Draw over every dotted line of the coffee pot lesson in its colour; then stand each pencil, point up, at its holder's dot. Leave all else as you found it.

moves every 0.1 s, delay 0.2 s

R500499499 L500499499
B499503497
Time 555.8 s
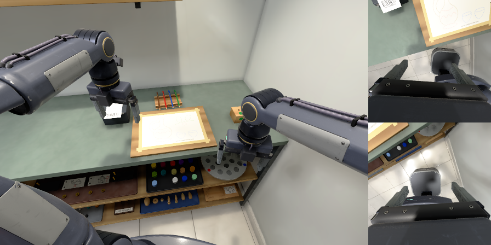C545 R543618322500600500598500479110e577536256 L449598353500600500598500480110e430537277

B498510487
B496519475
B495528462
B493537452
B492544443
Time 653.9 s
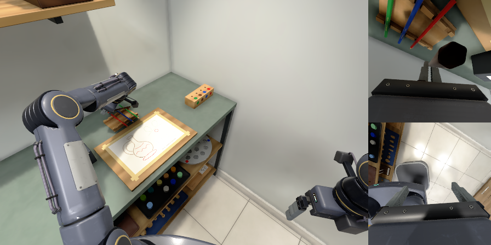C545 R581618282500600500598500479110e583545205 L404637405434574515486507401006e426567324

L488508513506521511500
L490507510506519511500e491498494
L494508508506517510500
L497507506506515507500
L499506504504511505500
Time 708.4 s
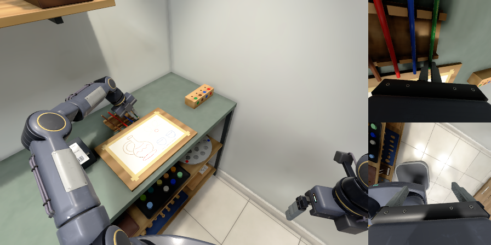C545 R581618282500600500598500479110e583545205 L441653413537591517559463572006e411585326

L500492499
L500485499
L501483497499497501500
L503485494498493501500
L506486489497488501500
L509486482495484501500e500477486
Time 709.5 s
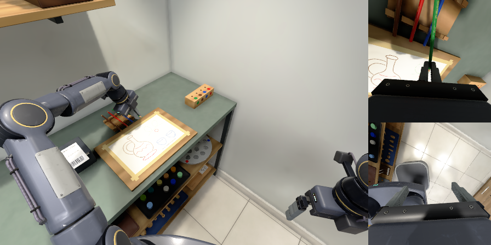C545 R581618282500600500598500479110e583545205 L448641400527594519529473592006e413568316

L525497453493478498500
L525500453493478498500
L524503454493478498500
L522506458493478497500e507485481
L520508462493477496500
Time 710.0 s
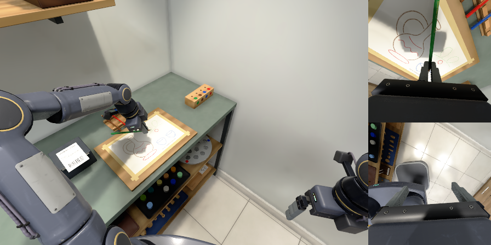C545 R581618282500600500598500479110e583545206 L461640375522596517488486598006e420550301

L515510470494479496500
L511511479495482496500
L507512487497486497500
L504512493499491497500
L502510497502496494500
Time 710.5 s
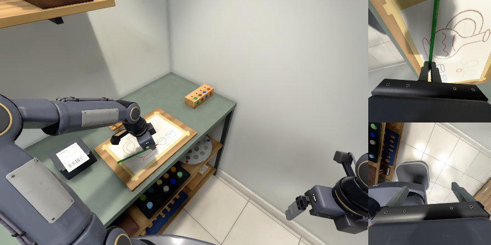C545 R581618282500600500598500479110e583545206 L469645359522596515451498587006e423545294

L500508499505499490500
L500504499507500488500
L500501499508500487500
L501499500509500486500
L501499500509500486500
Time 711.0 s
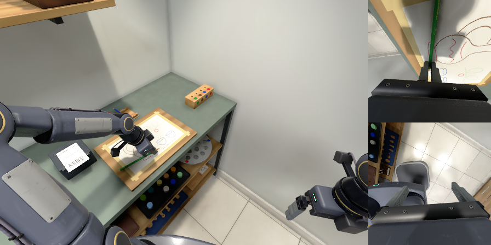C545 R581618282500600500598500479110e583545206 L470650358536591523446500584006e420546293

L501500500509500486500
L501500500509500486500
L500499500509500486500
L500498500509500486500
L500499500509500485500
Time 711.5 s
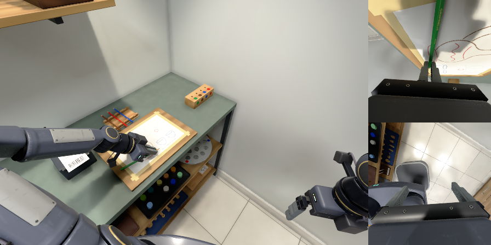C545 R581618282500600500598500479110e583545206 L471650358557574536446500584006e407553289

L501499500509500485500
L501499500509500486500
L501499500509500487500
L501499499508501488500
L501498499506501491500
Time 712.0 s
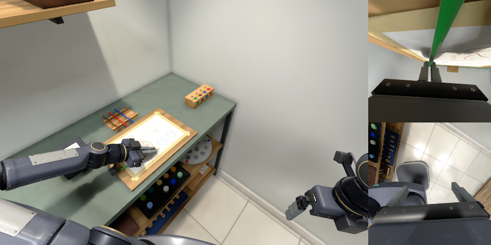C545 R581618282500600500598500479110e583545206 L471649358572551547446500584006e384576282

L501492500503500495500
L501487500
L501487499499503502500e505484499
L500490500497505505500
L499492502495508509500
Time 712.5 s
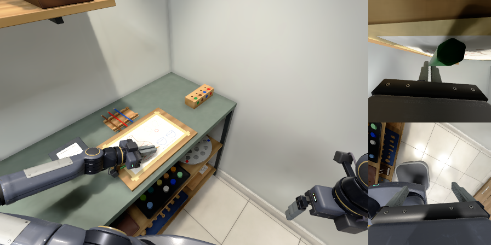C545 R581618282500600500598500479110e583545206 L471645358578540549447500585006e377590277

L498494503493511513500
L498494505493513516500
L496494508493515518500
L494494512493515519500
L493494514495515519500
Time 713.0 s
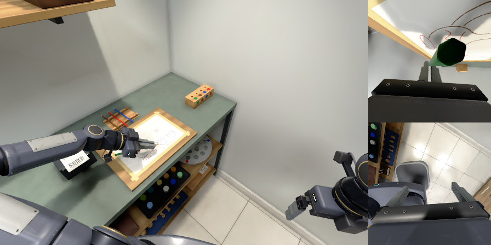C545 R581618282500600500598500479110e583545206 L470642360574561528464499593006e389570284

L491495516496515520500
L490496517497515521500
L490497519498515521500e518502529
L490497520499515520500
L489498521501515520500
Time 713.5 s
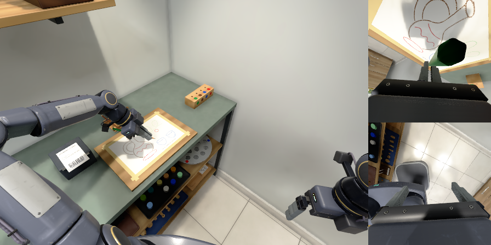C545 R581618282500600500598500479110e583545206 L465639369550586504493500600006e405560298

L489499522502515520500
L489500522503515520500
L489501522504516520500
L490502522505515520500
L490502521507515519500
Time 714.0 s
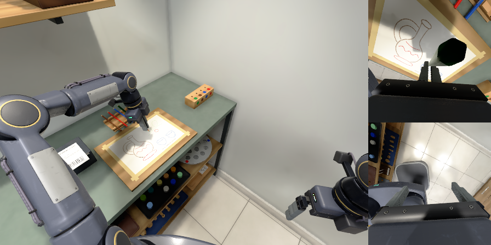C545 R581618282500600500598500479110e583545205 L459639381515599497521500598006e415563313

L490503520508515518500e515503512
L491504519508515518500e513503510
L493504516508513516500
L495504512508511513500
L496505509506508508500
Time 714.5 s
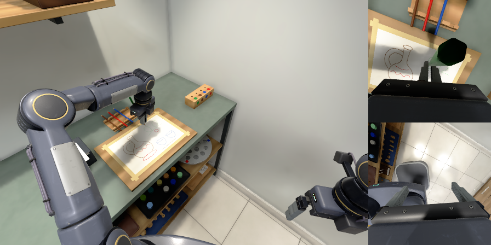C545 R581618282500600500598500479110e583545205 L454641393481598510548500588006e425564321

L497505506503505504500
L498503503501502502500
hold
hold
hold
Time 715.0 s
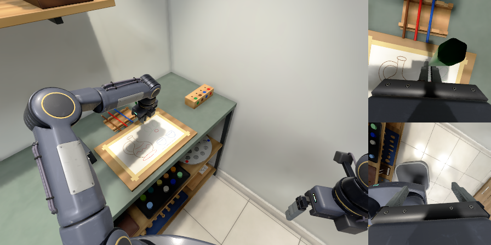C545 R581618282500600500598500479110e583545205 L452643397472594519557500582006e428564323

L500505499
L500510499
L499510499
L499506499
L500504499
L500504499
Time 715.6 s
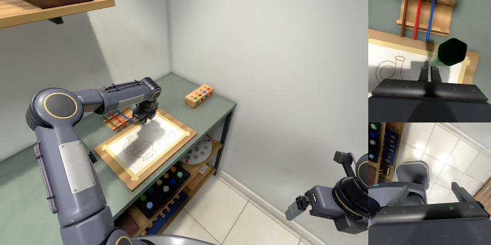C545 R581618282500600500598500479110e583545205 L452647397472594519557500582006e428565324

hold
hold
L500498499502500502500
L501495499504500505500
L502495498507500510500
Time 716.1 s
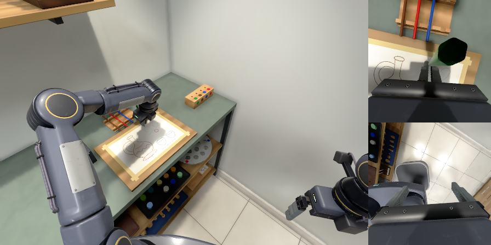C545 R581618282500600500598500479110e583545206 L452648397471594520557500582006e428566324

L503497497509500514500
L504498497510500515500e516497504
L503499497511500515500
L502500497510500515500
L503500497509500514500
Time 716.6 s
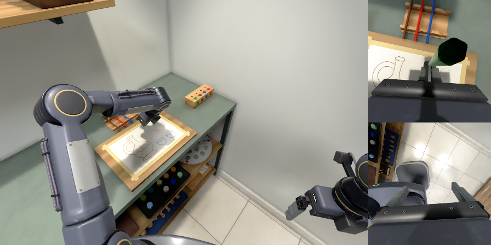C545 R581618282500600500598500479110e583545205 L453647396454583531557500582006e434563325

L502501498508500511500
L501501498506500507500
L501503499502500504500
L500504499
L499502499500500500500
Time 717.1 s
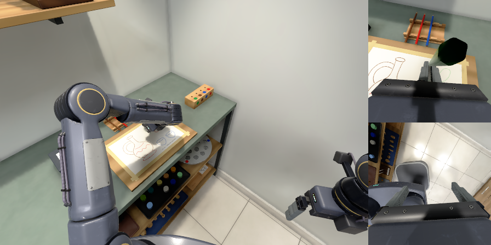C545 R581618282500600500598500479110e583545205 L454647395438565543557499582006e443564327

L499501499
hold
hold
L502501501
L504502502
L505502502
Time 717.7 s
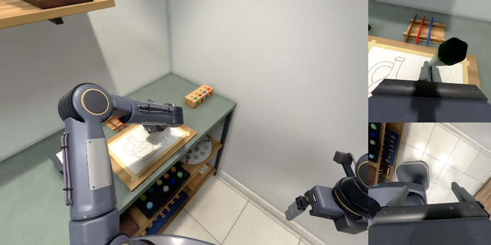C545 R581618282500600500598500479110e583545206 L454648395436564544557500582006e444565328

L506502501
L506502500
L507502499
L507502497
L507502496
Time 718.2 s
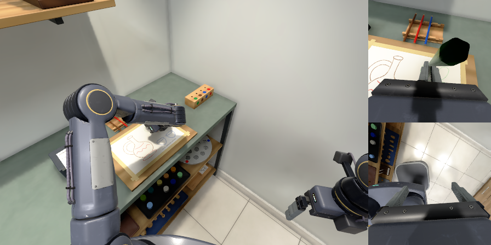C545 R581618282500600500598500479110e583545206 L456648396435563543556500583006e446566330

L506502496
L506502496
L506502496
L506502495
L506502495
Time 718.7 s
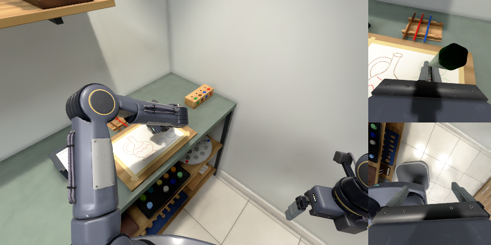C545 R581618282500600500598500479110e583545206 L459648395436563544556500583006e447566330

L506502495
L505502495
L505502495
L505502494
L504502494
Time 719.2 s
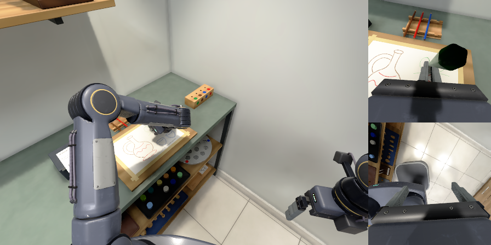C545 R581618282500600500598500479110e583545206 L461648394436563544556500583006e448565330

L504502493
L503502493
L503502493
L502502493
L502502492
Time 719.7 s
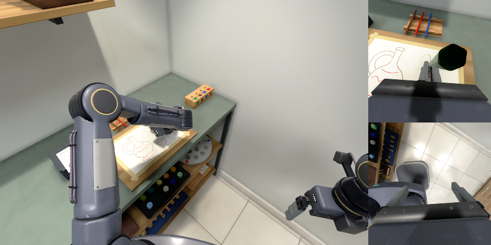C545 R581618282500600500598500479110e583545206 L463648391436563544557500582006e449565329

L501501492
L501499495
L497496500
L483495511e487501498
L471496520e482503499
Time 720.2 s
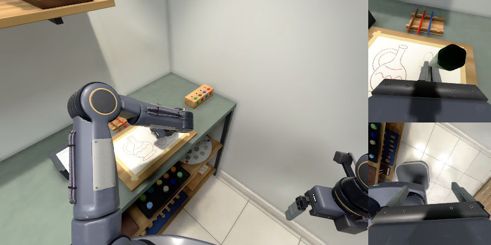C545 R581618282500600500598500479110e583545206 L464648389436564544557500582006e449564328

L476499516
L489501507
L498503501
L500504499
L498503496
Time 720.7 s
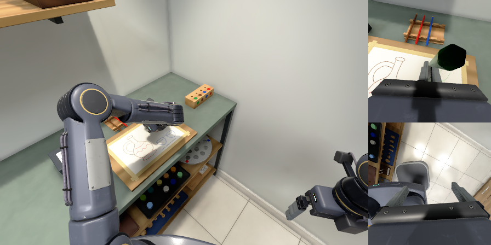C545 R581618282500600500598500479110e583545205 L455647395437564543556500583006e444564328

L497502494
L497502493
L497502492
L498502492
L499502492
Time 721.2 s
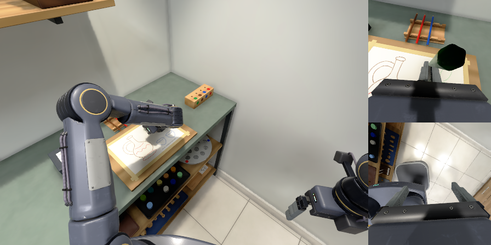C545 R581618282500600500598500479110e583545205 L454648394437563544557499582006e443564328

L500502492
L501502492
L503502493
L504502493
L504502493
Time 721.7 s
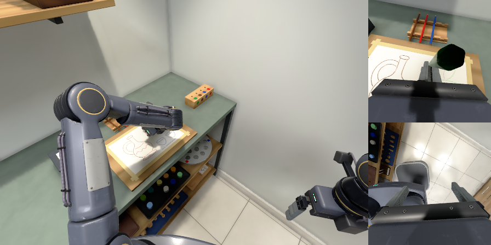C545 R581618282500600500598500479110e583545205 L454648391436563544557500582006e443563327

L504502494
L505502494
L505502494
L506502495
L506502495
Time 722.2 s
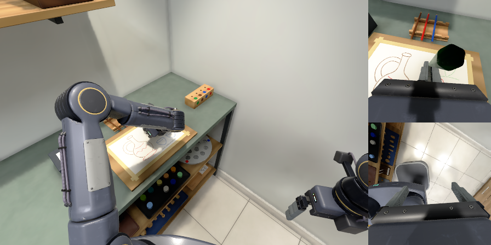C545 R581618282500600500598500479110e583545205 L456648389436563544557500582006e444563327

L506502496
L506502496
L507502497
L507502497
L507502498
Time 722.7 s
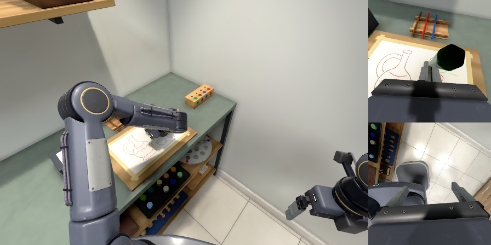C545 R581618282500600500598500479110e583545206 L458648388436563544556500583006e445563327

L507502498
L507502499
L507502500
L508502500
L507501500
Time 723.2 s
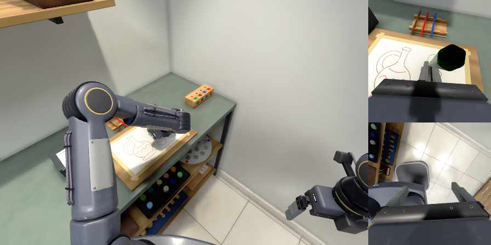C545 R581618282500600500598500479110e583545206 L461648388436563543556500583006e447563328

L504499500
L501496498
L496495489
L494496480
L495498483
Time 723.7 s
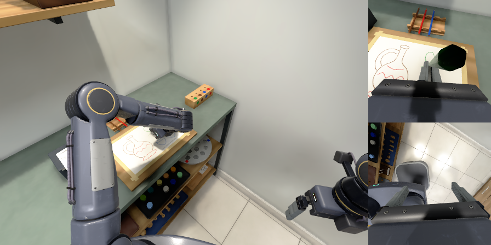C545 R581618282500600500598500479110e583545205 L463647388437564543557500582006e448563328

L497501491e496500500
L498504497
L499505499
L500503499
hold
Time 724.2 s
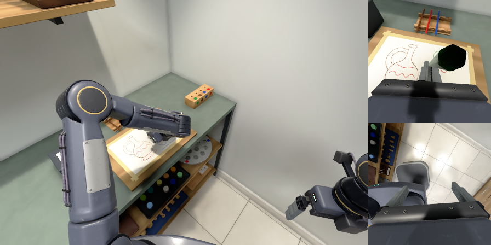C545 R581618282500600500598500479110e583545206 L461648382437564543557500582006e446561326

hold
L501502501
L502502504
L503502506
L503502506
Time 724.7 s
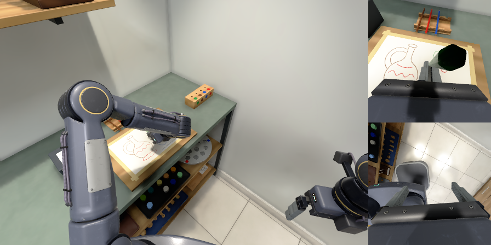C545 R581618282500600500598500479110e583545206 L461648382436564543556500583006e446562326

L502502505
L502502505
L502502506
L503502506
L502502506
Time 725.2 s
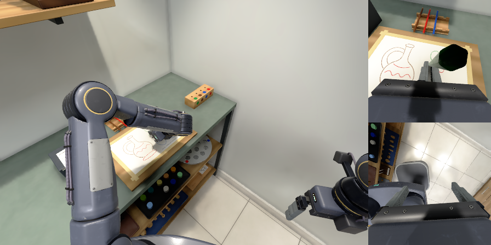C545 R581618282500600500598500479110e583545206 L463648384436564543556501583006e447563328

L503502506
L502502506
L502502505
L502502505
L503502506
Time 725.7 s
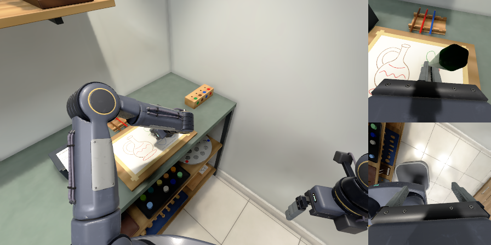C545 R581618282500600500598500479110e583545206 L464648387436564543556501583006e449564329

L503502506
L503502505
L503502505
L503502505
L503502505
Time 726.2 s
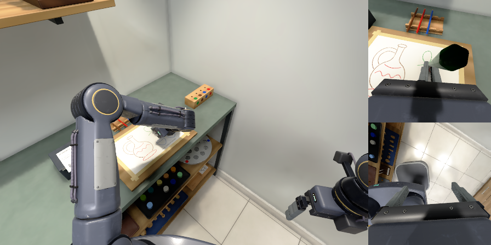C545 R581618282500600500598500479110e583545206 L465648390436564543556501583006e450565330

L503502506
L503502506
L503502505
L503502505
L503502505
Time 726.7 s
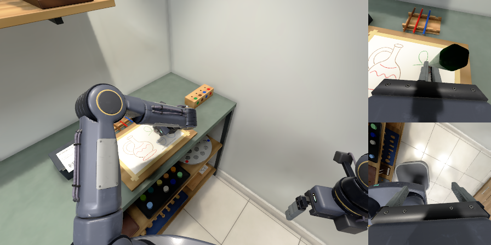C545 R581618282500600500598500479110e583545206 L467648392436564543556501583006e451566331

L503502505
L504502505
L504502505
L503502504
L503502504
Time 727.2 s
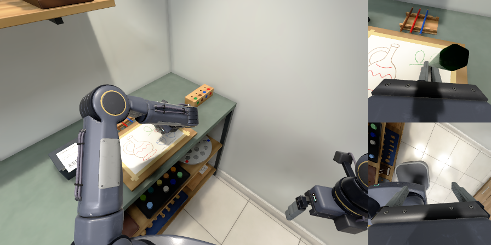C545 R581618282500600500598500479110e583545206 L468648395436563543556501583006e453568332

L504502504
L504502504
L504502504
L505502505
L505502505
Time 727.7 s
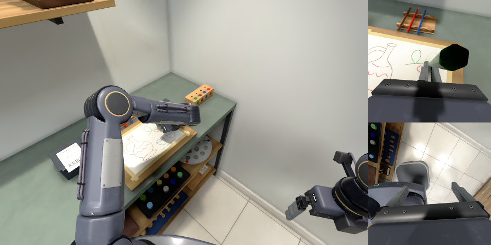C545 R581618282500600500598500479110e583545206 L470648397436563543556501583006e455569333

L505502504
L504502504
L504502504
L505502504
L505502504
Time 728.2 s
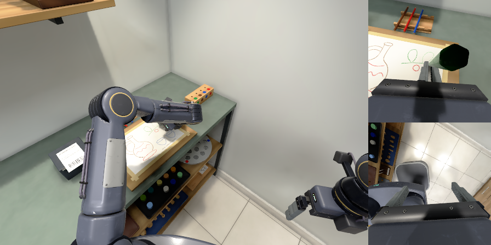C545 R581618282500600500598500479110e583545206 L472648399436563543556501583006e456570334

L505502503e500505503
L505502503
L505501503
L503499502
L499496501
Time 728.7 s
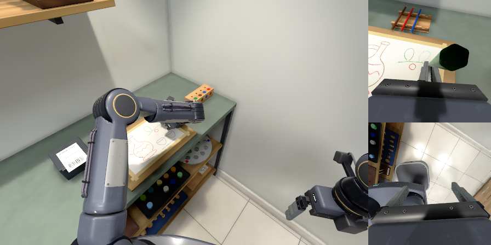C545 R581618282500600500598500479110e583545206 L474648401436563543556501583006e458572335

L488495503
L477495505
L473497506
L474498506
L483501504
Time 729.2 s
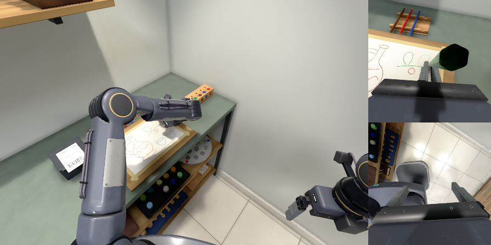C545 R581618282500600500598500479110e583545205 L470647403437564543557500582006e455571334

L491502501
L497504500
L499505499
L500503499
hold
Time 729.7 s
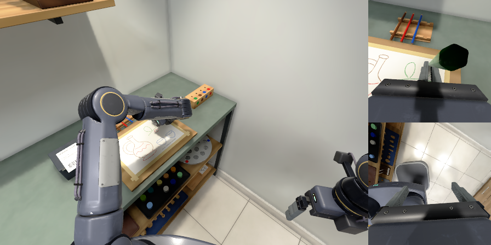C545 R581618282500600500598500479110e583545205 L463648405437564543557500582006e451570333

hold
L502501501
L504502502
L506502503
L507502503
L507502502
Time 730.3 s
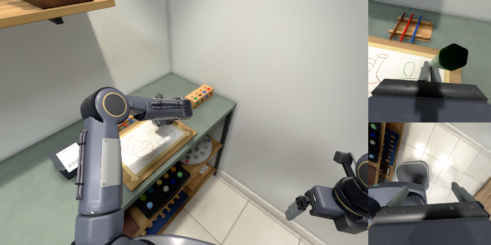C545 R581618282500600500598500479110e583545206 L463648405436564543556500583006e452571334

L506502500
L506502499
L506502498e499503501
L506502496e498502501
L505502495
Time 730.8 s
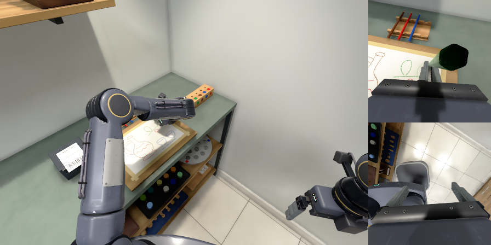C545 R581618282500600500598500479110e583545206 L466648406436563543556500583006e454572335

L505502494
L504502493
L504502493
L503502493
L503502493
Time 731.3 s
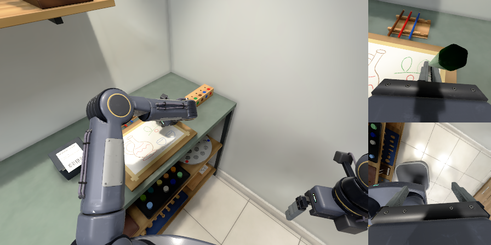C545 R581618282500600500598500479110e583545205 L468648405436563544557500582006e454572334

L503502492
L503502492
L502502492
L502502492
L501502492
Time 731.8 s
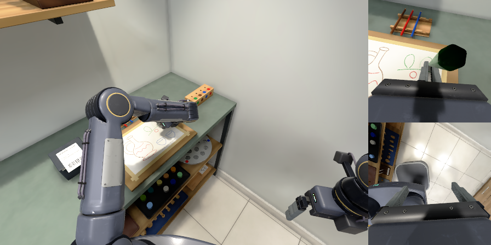C545 R581618282500600500598500479110e583545205 L469648402436563544557500582006e454571334

L501502493
L500502492
L499502492
L499502492
L498502492
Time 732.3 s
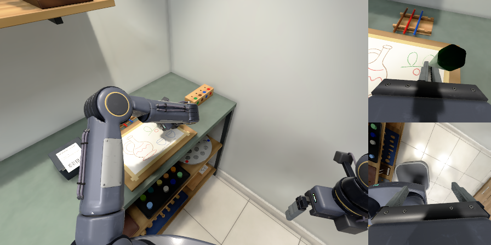C545 R581618282500600500598500479110e583545205 L469648399436563544557500582006e454570333

L498501493
L498499495
L497496500
L489495514
L481495526
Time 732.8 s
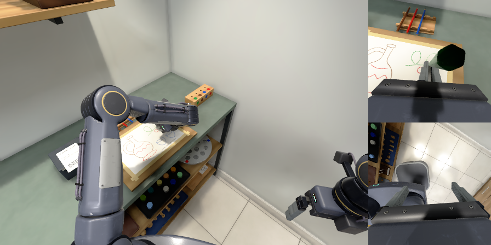C545 R581618282500600500598500479110e583545205 L469648396437564544557500582006e453568332

L484499522
L493502509
L498503501
L499504499
L498503497
